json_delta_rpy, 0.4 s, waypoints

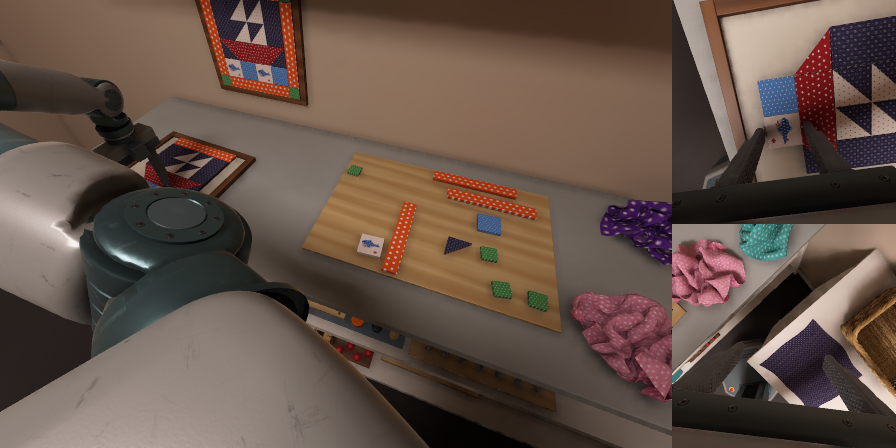R 452 -365 274, 0 0 -100, -32 -95 0, 128. L 70 814 30, 0 0 -100, 89 45 0, 64. Base. Head 52 50. Camera 99 62 583, 39 51 -77, 79 -61 0

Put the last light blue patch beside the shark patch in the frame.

{"right": {"position": {"x": 0.0, "y": 0.3, "z": 0.1}}, "left": {"position": {"x": 29.8, "y": -29.2, "z": 32.4}, "rotation": {"roll": -0.1, "pitch": 0.1, "yaw": -3.0}}, "base": {"forward": 0.0, "left": -0.1, "turn_left": 0.0}, "head": {"pan": -0.1, "tilt": 0.0}}
